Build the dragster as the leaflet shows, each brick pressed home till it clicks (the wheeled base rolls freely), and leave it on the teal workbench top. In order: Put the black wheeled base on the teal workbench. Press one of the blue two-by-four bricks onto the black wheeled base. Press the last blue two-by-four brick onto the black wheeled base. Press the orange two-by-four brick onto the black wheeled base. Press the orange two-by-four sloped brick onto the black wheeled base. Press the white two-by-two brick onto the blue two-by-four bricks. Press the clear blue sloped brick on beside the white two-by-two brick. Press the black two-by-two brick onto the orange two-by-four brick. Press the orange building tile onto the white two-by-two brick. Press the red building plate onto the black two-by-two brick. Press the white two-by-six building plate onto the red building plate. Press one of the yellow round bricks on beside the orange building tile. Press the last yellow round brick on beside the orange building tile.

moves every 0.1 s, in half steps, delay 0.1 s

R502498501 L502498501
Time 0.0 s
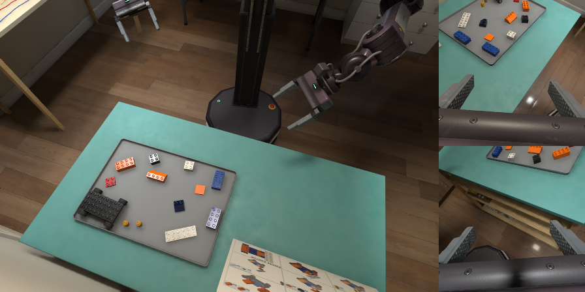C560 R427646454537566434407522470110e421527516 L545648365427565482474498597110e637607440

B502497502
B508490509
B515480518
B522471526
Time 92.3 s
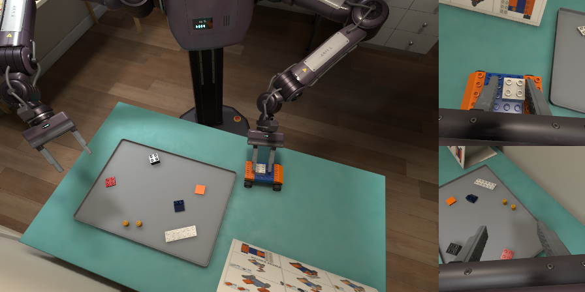C560 R401655325550564442424500435073e360591441 L534685335492564424401500511039e605607421

R554518487499512502500 L507446504e507474507
R573526483499516502500 L516430508500500500520e511466519
R584528481498518499500 L537424517e527466539
R587530480498520499500 L561434527
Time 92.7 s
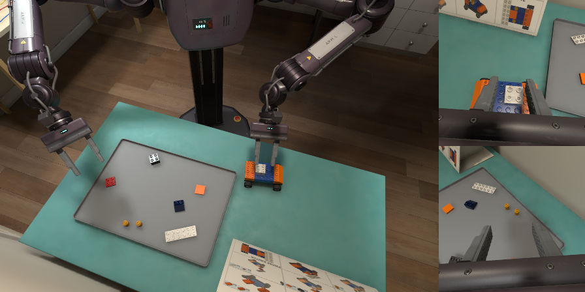C560 R414660321544564437418500443045e360595434 L536672337492564423401500511039e609600426

R588530481500520500500 L579452537
R587530480500520500500 L590472541
R585530479499520502500 L594484542
R587532480499520502500 L594486542
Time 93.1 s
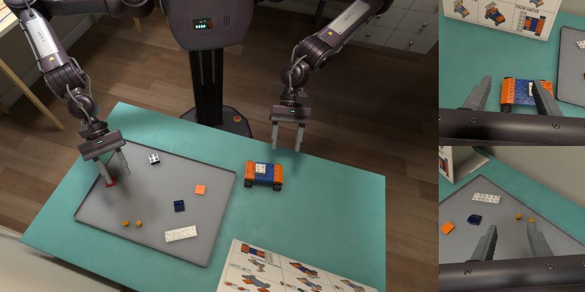C560 R433667317534564431410500456044e363606420 L554663345492564423401500511059e618600449

R588530478498520499500 L592486543
R585532479498520499500 L592484543
R582534479500520500500e558560421 L592484543
R580538480500520500500e565556425 L593484541
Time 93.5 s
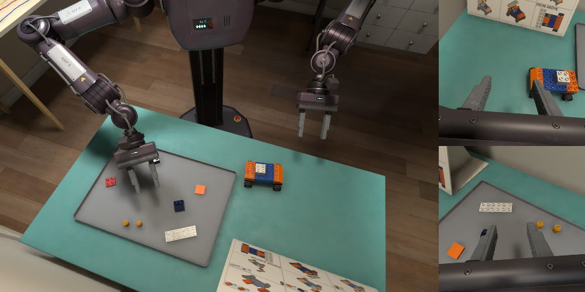C560 R450674312525563426405500468044e370617407 L572660353492564423401500511059e620603468

R570548483497516501500 L593484541
R554558490497512501500 L592486543
R529550495500508500500 L588486540e480520561
R508538498 L580486538
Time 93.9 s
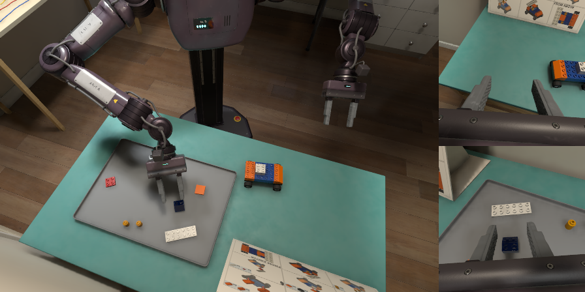C560 R467686308515563424402500481044e384630394 L595657363492564423401500511059e615607492

R499522502 L561488530
L539492521
L520496510502500501500
hold
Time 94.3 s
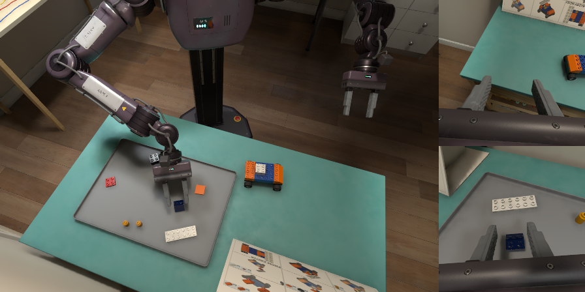C560 R467690308514563424402500482044e385631394 L608655369492564423401500511059e613609497

hold
hold
hold
hold
R497500501 L497498501
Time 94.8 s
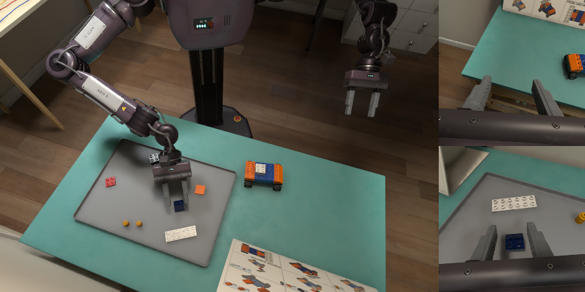C560 R467690308514563424402500482044e385631394 L608655369491564424401499511059e613609497

R496500500 L496498500
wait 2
L498498503
hold
R499508502
